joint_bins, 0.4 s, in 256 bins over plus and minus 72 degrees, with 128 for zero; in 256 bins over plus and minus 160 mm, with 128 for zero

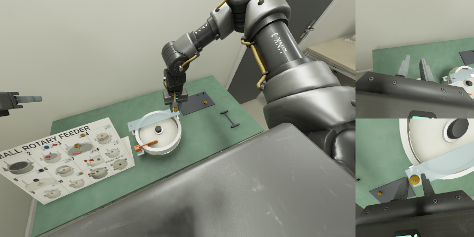R joints 112 18 -131 111 -52 8 -172, 486 -177 972, 0 0 -100, 18 98 0, 32. L joints 118 64 -108 119 -50 -12 -59, 589 329 1168, 67 -28 -68, -39 -92 0, 27. Torso joints 794. Base. Camera 115 -28 1477, 51 -22 -83, -40 -92 0

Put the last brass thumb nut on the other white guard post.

127 128 129 128 127 128 137 0 128 128 128 128 128 128 128 62 128 128 128 128
